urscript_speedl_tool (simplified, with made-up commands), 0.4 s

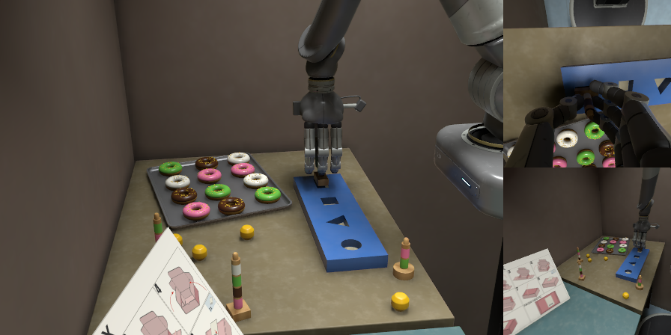R 147 549 1253, 0 100 -9, -2 -9 -100, 11, tips 0 -17 175, 30 13 177, 0 17 178, -30 13 177. Camera 629, -1 40 91, 100 3 0

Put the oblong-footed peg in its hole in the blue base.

speedl(in_tool([0.000, -0.004, 0.040, 0.00, 0.00, 0.00]), a=5)
rq_move(255)
set_thumb([0.000, 0.000, 0.000])
set_index([0.000, 0.000, 0.000])
set_middle([0.000, 0.000, 0.000])
set_ring([0.000, 0.000, 0.000])
